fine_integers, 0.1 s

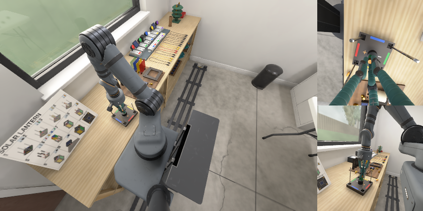R 387 -161 95, 0 1 -100, 61 79 0, 12. Base. Camera -31 107 841, 23 -48 -85, -90 -43 0
38733,-16063,9512,-10148,-29676,-101,1209,0,0,0

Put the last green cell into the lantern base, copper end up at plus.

38733,-16063,8212,-10144,-29677,-100,14,-5,-13,0
